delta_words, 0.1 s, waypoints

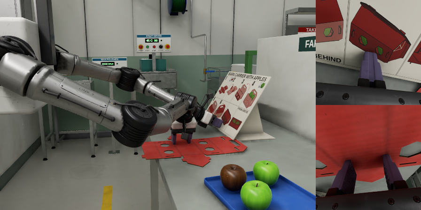R 89 339 1070, -6 93 37, -99 0 -17, 50. L 283 321 1252, 87 45 20, 23 0 -97, 0. Base. Camera 1209, 0 18 98, 100 2 0

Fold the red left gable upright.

R left 4 down 12 away 1 tipaway 0 open 1 L right 2 down 1 away 2 tipaway 0 B500500500
